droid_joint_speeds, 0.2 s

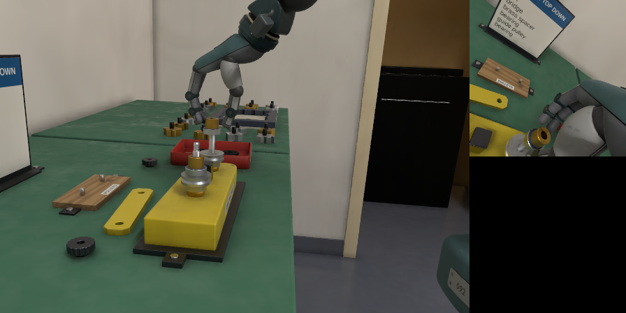R joints 40 -4 119 26 0, 434 -291 135, 3 -2 -100, 77 -64 4, 34, tips 15 22 124, 24 71 125, 6 71 125. Torso joints 490. Camera 521 344 245, -19 -95 -26, -98 18 4

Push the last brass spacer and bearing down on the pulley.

[0.00, 0.00, 0.00, 0.00, 0.00, 0.66, -0.001, 0.010, 0.000, -0.002, -0.013, 0.000, 0.000, -0.010, 0.000, 0.000]
